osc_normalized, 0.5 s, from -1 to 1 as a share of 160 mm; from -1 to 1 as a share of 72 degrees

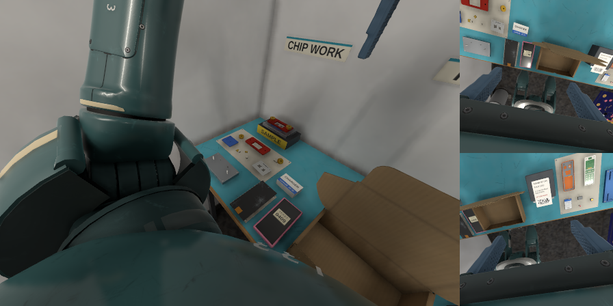R 372 -256 406, 0 0 -100, 0 -100 0, 110. L 407 91 454, 0 0 -100, 0 -100 0, 110. Base. Head 52 44. Camera 80 65 498, 45 57 -69, 79 -62 0

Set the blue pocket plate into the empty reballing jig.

[0.000, 0.000, 0.000, 0.000, 0.000, 0.000, -1.00, 0.158, 0.385, -0.102, 0.000, -0.001, 0.229, -1.00, 0.000, 0.000, 0.000, 0.000, 0.000]
